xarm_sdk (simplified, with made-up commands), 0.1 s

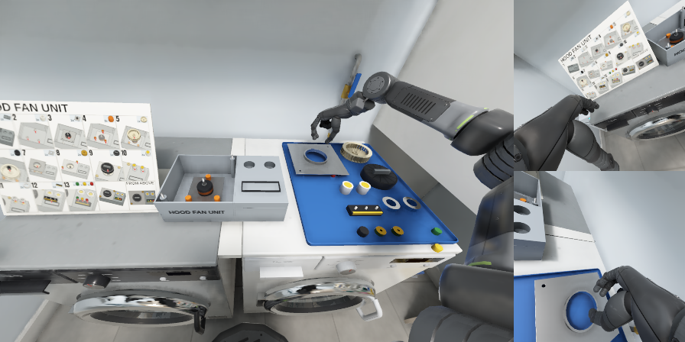R 574 -458 120, 0 1 -100, 89 46 1, 30, tips 15 24 124, 24 69 126, 6 69 125, -10 40 66, -22 39 59. L 331 421 204, 0 0 -100, -100 9 0, 96, tips 15 12 123, 21 -106 124, 4 -106 125, -13 -107 122, -28 -104 102. Base. Head -20 35. Camera 142 -30 444, 69 -28 -67, -34 -94 5
right.set_servo_cartesian([573.5, -458.1, 120.4, 179.7, -0.4, 117.1])
right.set_gripper_position(265)
right.move_thumb(14.8, 24.3, 124.2)
right.move_index(24.0, 69.3, 125.6)
right.move_middle(5.9, 69.2, 125.1)
right.move_ring(-9.5, 40.4, 66.2)
right.move_little(-21.7, 39.5, 59.1)
left.set_servo_cartesian([331.0, 420.7, 204.4, -180.0, 0.0, -95.3])
left.set_gripper_position(850)
left.move_thumb(15.1, 12.0, 123.1)
left.move_index(21.1, -105.7, 124.2)
left.move_middle(4.0, -106.2, 125.3)
left.move_ring(-12.5, -106.9, 121.5)
left.move_little(-28.1, -104.4, 102.2)
base.move(0.0, 0.0, 0.0)
head.move(-20.1, 35.0)

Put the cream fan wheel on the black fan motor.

right.set_servo_cartesian([572.3, -518.5, 106.5, 180.0, 0.0, 106.6])
right.set_gripper_position(266)
right.move_thumb(14.9, 24.1, 124.3)
right.move_index(24.0, 69.4, 125.6)
right.move_middle(5.8, 69.3, 125.1)
right.move_ring(-9.5, 40.4, 66.3)
right.move_little(-21.6, 39.5, 59.2)
left.set_servo_cartesian([331.0, 420.7, 204.5, -180.0, 0.0, -95.2])
base.move(0.0, -0.1, 0.0)
